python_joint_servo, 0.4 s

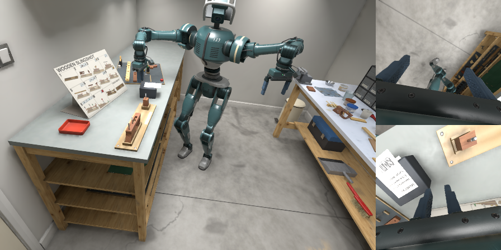R joints 91 37 -90 78 -89 91 -67, 550 -217 153, 1 1 -100, 95 31 1, 26. L joints 9 108 -3 93 -72 95 -134, 353 535 268, -1 0 -100, 71 -71 -1, 110. Torso joints 423. Base. Camera 1412 637 690, -71 -39 -58, -54 83 10
right.servo_j([1.593, 0.650, -1.564, 1.366, -1.558, 1.583, -1.169])
right.gripper.move(0.026)
left.servo_j([0.149, 1.891, -0.059, 1.618, -1.252, 1.657, -2.331])
left.gripper.move(0.110)
torso.move(0.423)
base.move(0.000, 0.000, 0.000)

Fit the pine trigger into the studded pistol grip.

right.servo_j([1.579, 0.966, -1.553, 1.614, -1.565, 1.584, -1.068])
left.servo_j([0.151, 1.891, -0.061, 1.620, -1.253, 1.657, -2.330])
